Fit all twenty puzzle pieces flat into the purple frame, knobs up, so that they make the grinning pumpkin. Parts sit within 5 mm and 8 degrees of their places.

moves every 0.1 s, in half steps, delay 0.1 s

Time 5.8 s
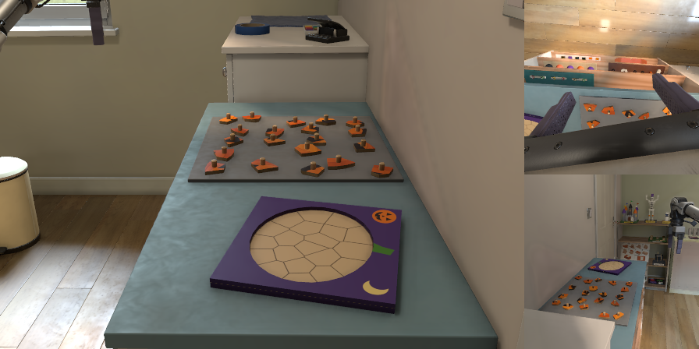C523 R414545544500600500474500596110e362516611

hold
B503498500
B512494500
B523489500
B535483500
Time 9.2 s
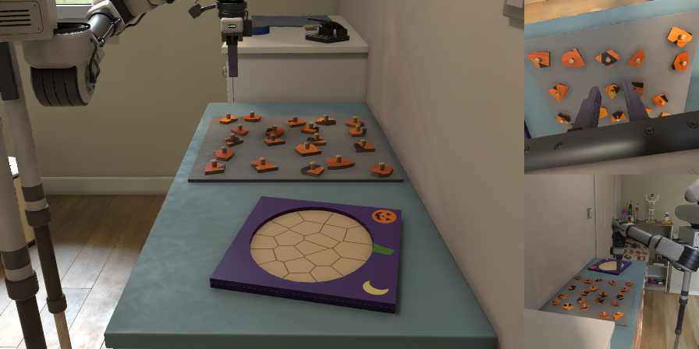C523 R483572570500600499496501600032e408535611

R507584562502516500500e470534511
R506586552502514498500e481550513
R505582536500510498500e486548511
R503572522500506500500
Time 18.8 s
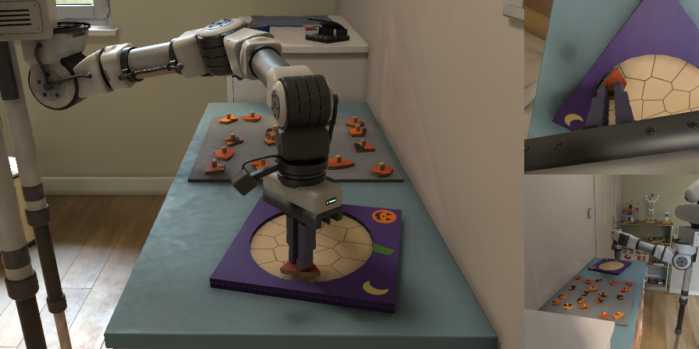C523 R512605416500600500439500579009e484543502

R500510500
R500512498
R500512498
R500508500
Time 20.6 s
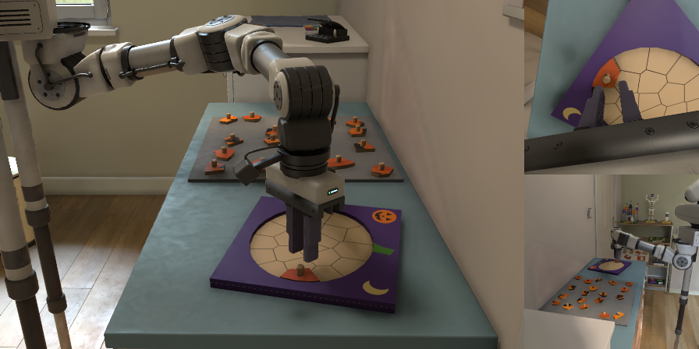C523 R514601420501600500441501581021e484542504

R544472588506522494500
R548482598506524492500
R548492600504524492500
R550498600504524492500
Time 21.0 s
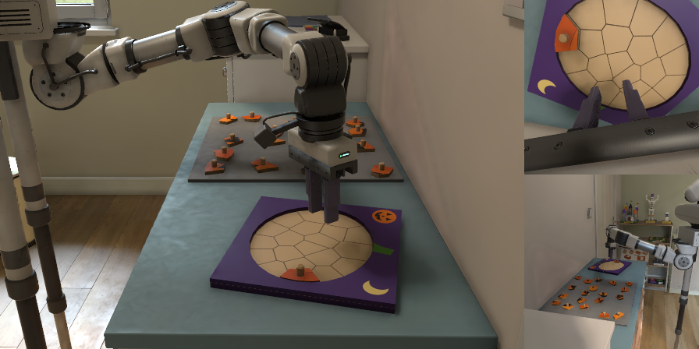C523 R524596438506600502454501589031e486537519

R548500600506524494500
R548500598506522492500e491488572
R550500598504522492500e487490575
R550500600502524492500
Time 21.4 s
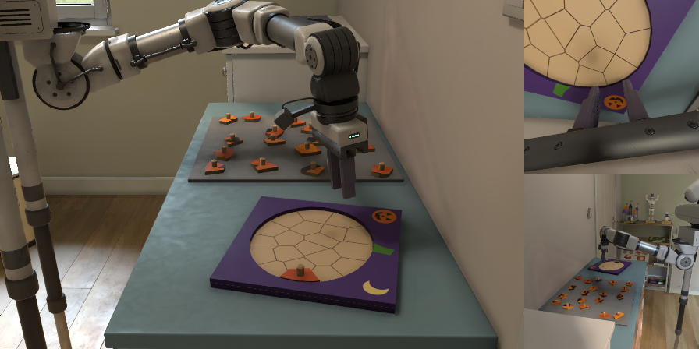C523 R534596459513599503470501595031e485535536

R548502598502524492500
R548502598502522492500
R548500596502522492500
R550500598502524492500
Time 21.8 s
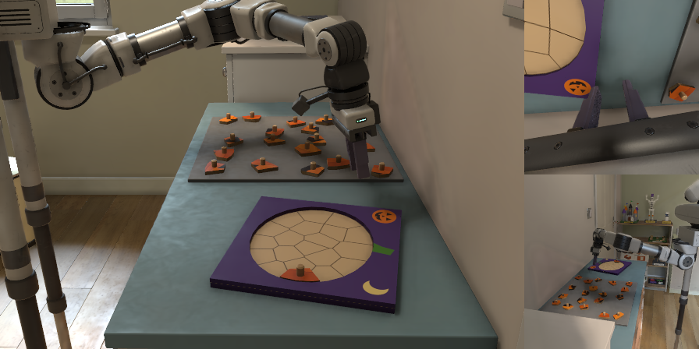C523 R545596481519598501487501599031e481535552

R550500598502524492500
R550504598502522490500
R548510594500522490500
R541518582500516494500
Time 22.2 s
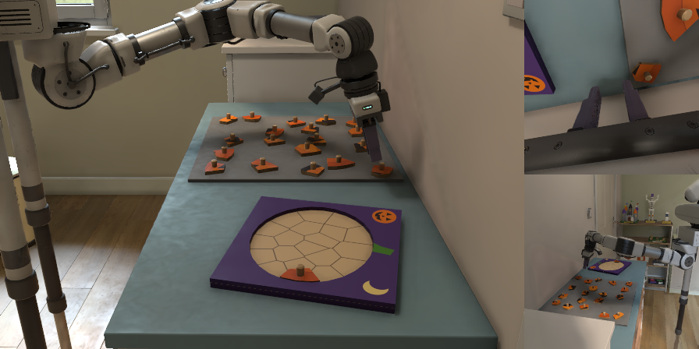C523 R556596501526597498504501600031e477538565

R533522567500510498500
R520522543
R511520526
R504512510
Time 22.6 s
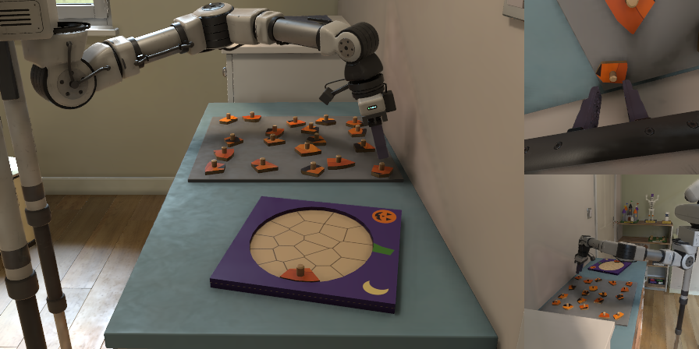C523 R562601514527596496511501599031e474542572

hold
R500500498
hold
hold
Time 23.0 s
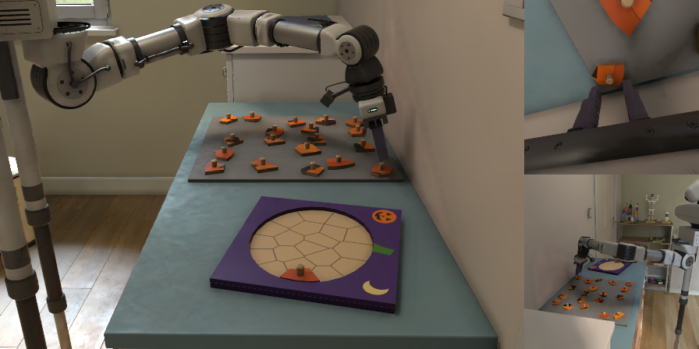C523 R562602514527596496511501599031e474543572

hold
R500514498502500500500
R502528496
R502530496
R500522500500500500468
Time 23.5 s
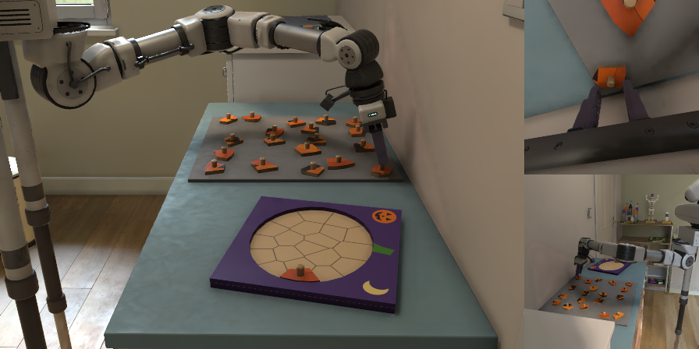C523 R562605514527596497511500599031e475544571

R498512502
R500506502
hold
hold
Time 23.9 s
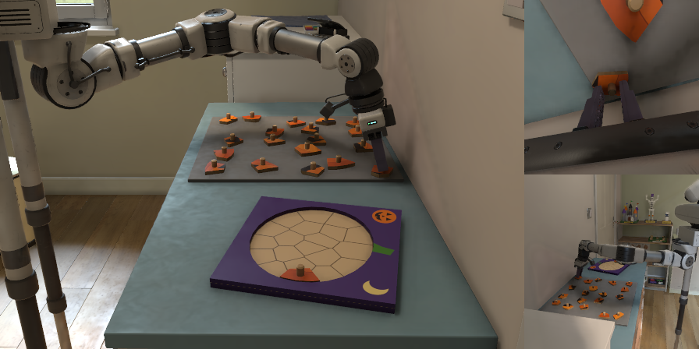C523 R562608514527596497511500599016e475546572

hold
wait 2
R500490500
R498478498500496500500
R496466490500484500500
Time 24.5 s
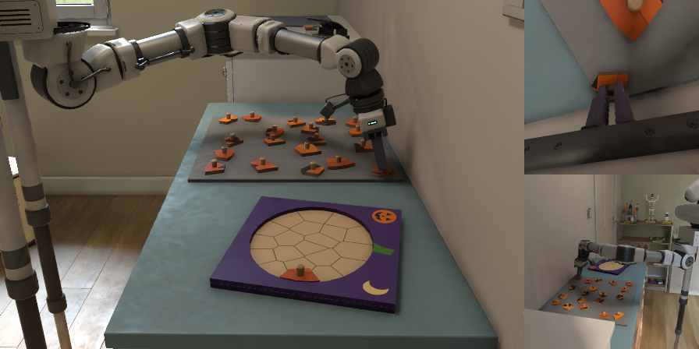C523 R562607514527596497511500599009e475545572

R491460478500468500500
R485462465500450500500
R480466455500434500500
R478474449500428500500
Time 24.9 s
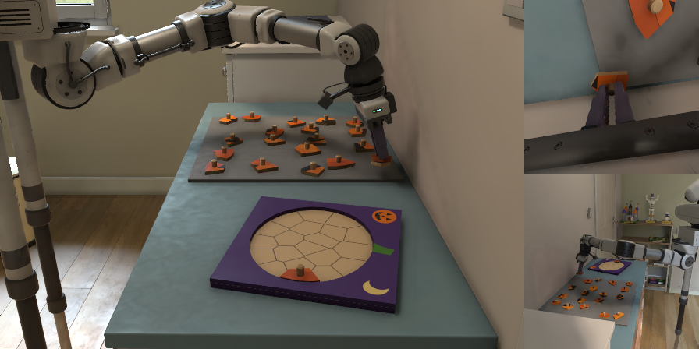C523 R560600510527596503489500599009e476540567

R476480445500426500500
R474486443500426500500
R474492441500426500500
R473496439500426498500
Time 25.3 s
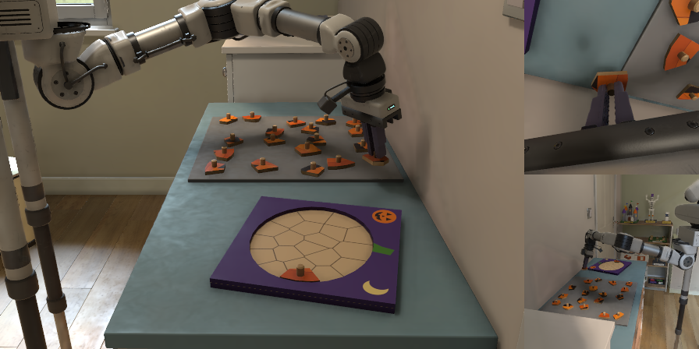C523 R555595498521596517439500579009e480534554

R471498439500424498500
R471498439500424498500
R471500439500426500500
R471502437498426500500
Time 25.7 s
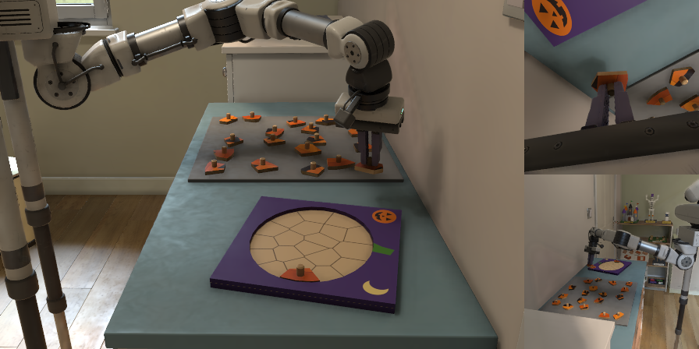C523 R549594485510596526407500536009e484534539

R471500437498426498500
R471500437500426498500
R469500435500426500500
R471500433500426500500
